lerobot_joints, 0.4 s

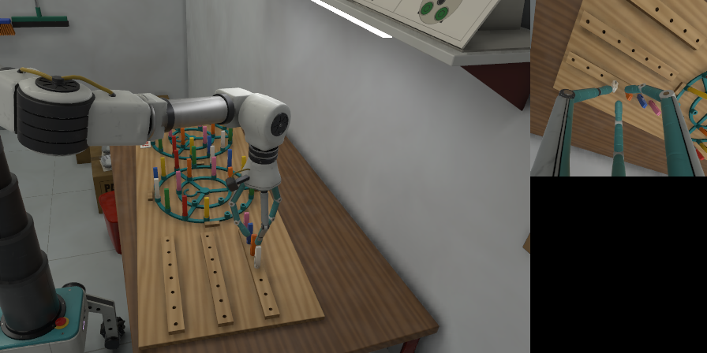R joints 82 49 -94 81 86 -80 -57, 642 -373 117, -1 -1 -100, 0 100 -1, 28, tips 0 -21 200, 17 10 199, -17 10 199. Torso joints 491. Base. Camera 436 -1111 769, 24 81 -54, 97 -24 7
{"j1.pos": 82.3, "j2.pos": 48.9, "j3.pos": -94.3, "j4.pos": 81.1, "j5.pos": 86.2, "j6.pos": -79.9, "j7.pos": -57.3, "grip.pos": 16, "thumb_x.pos": 0.0, "thumb_y.pos": -20.5, "thumb_z.pos": 199.7, "index_x.pos": 17.4, "index_y.pos": 10.1, "index_z.pos": 199.4, "middle_x.pos": -17.3, "middle_y.pos": 9.9, "middle_z.pos": 199.1, "t1.pos": 490.7, "forward.pos": 0.0, "left.pos": 0.0, "turn_left.pos": 0.0}

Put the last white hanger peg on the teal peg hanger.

{"j1.pos": 80.8, "j2.pos": 48.5, "j3.pos": -94.0, "j4.pos": 77.5, "j5.pos": 85.9, "j6.pos": -78.1, "j7.pos": -60.8, "grip.pos": 16, "thumb_x.pos": 0.0, "thumb_y.pos": -20.6, "thumb_z.pos": 199.7, "index_x.pos": 18.0, "index_y.pos": 9.5, "index_z.pos": 199.3, "middle_x.pos": -16.9, "middle_y.pos": 9.6, "middle_z.pos": 199.1, "t1.pos": 490.6, "forward.pos": 0.1, "left.pos": -0.1, "turn_left.pos": 0.0}
